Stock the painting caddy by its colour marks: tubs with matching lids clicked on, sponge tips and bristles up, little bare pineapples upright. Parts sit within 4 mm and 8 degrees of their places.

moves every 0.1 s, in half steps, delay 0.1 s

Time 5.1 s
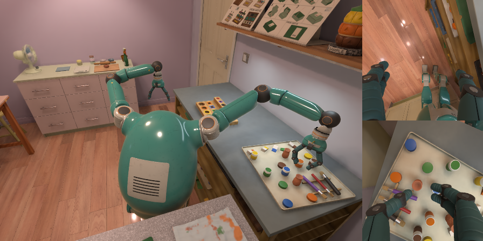C535 R638665398481597485434498575034t500473645i512523646m488523646e599605465 L455661558499600499598501479126t500575645i512426647m488426647e387617535

R510546488496506499500
R503524497
hold
R500500500i500501500m500501500
hold
R500502500
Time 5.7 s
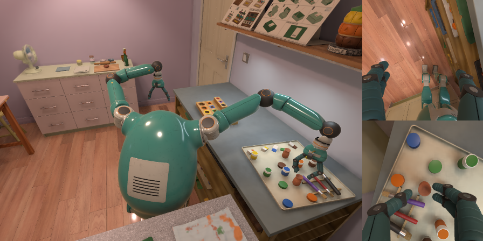C535 R640673395480597484437500578039t500471646i512527647m488527647e602609461 L455661558499600499598501479126t500575645i512426647m488426647e387617535

R497514503
R496528505500500503500
R497530503
R499528502
R500524500
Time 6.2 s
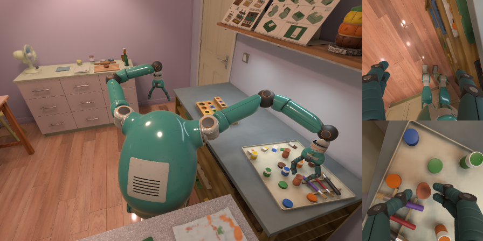C535 R640679396479596484437500578039t500471646i512528647m488528647e603610461 L455661558499600499598501479126t500575645i512426647m488426647e387617535

R500520500
R500512500
hold
hold
Rt500505500i500496500m500496500
Rt500508500i500492500m500492500
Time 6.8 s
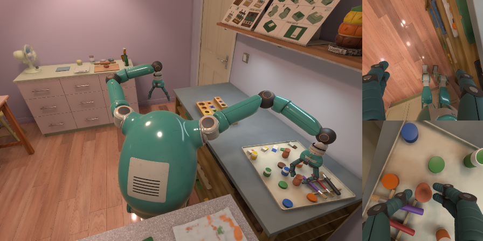C535 R640682396479596484437500578039t500471646i512528647m488528647e603611460 L455661558499600499598501479126t500575645i512426647m488426647e387617535

Rt500504499i500497499m500497499
Rt500503500i500497500m500497500
Rt500505500i500495500m500495500
Ri500496500m500496500
Ri500495500m500495500
